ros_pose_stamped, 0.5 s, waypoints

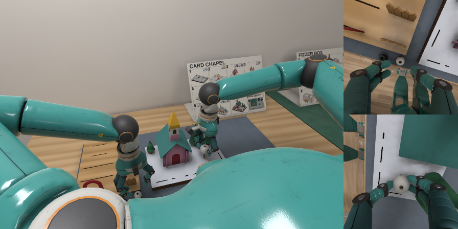R 405 -75 904, 0 -1 -100, 97 25 0, 27, tips 0 -23 145, 12 21 147, -12 21 146. L 315 193 894, 0 0 -100, 26 -97 0, 42, tips 0 30 146, 12 -28 146, -12 -29 147. Base. Camera -69 156 1429, 80 -18 -58, -24 -97 -3
right_pose: {position: {x: 0.4051, y: -0.0753, z: 0.9037}, orientation: {x: 0.611, y: 0.792, z: -0.004, w: 0.001}}
right_gripper: {position: 0.0273}
right_thumb: {thumb_x: 0.0000, thumb_y: -0.0232, thumb_z: 0.1450}
right_index: {index_x: 0.0115, index_y: 0.0213, index_z: 0.1466}
right_middle: {middle_x: -0.0115, middle_y: 0.0212, middle_z: 0.1463}
left_pose: {position: {x: 0.3147, y: 0.1932, z: 0.8940}, orientation: {x: -0.992, y: -0.129, z: 0.002, w: 0.002}}
left_gripper: {position: 0.0415}
left_thumb: {thumb_x: 0.0000, thumb_y: 0.0300, thumb_z: 0.1457}
left_index: {index_x: 0.0115, index_y: -0.0285, index_z: 0.1462}
left_middle: {middle_x: -0.0115, middle_y: -0.0287, middle_z: 0.1466}
base: {forward: 0.0000, left: 0.0000, turn_left: 0.000}

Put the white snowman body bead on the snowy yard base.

right_pose: {position: {x: 0.4056, y: -0.0752, z: 0.8720}, orientation: {x: 0.611, y: 0.792, z: -0.003, w: 0.001}}
right_gripper: {position: 0.0128}
right_thumb: {thumb_x: 0.0000, thumb_y: -0.0091, thumb_z: 0.1403}
right_index: {index_x: 0.0115, index_y: 0.0104, index_z: 0.1435}
right_middle: {middle_x: -0.0115, middle_y: 0.0105, middle_z: 0.1433}
left_pose: {position: {x: 0.3148, y: 0.1928, z: 0.8939}, orientation: {x: -0.991, y: -0.131, z: 0.002, w: 0.002}}
left_gripper: {position: 0.0408}
left_thumb: {thumb_x: 0.0000, thumb_y: 0.0301, thumb_z: 0.1457}
left_index: {index_x: 0.0115, index_y: -0.0290, index_z: 0.1461}
left_middle: {middle_x: -0.0115, middle_y: -0.0281, middle_z: 0.1465}
base: {forward: -0.0006, left: -0.0002, turn_left: 0.000}
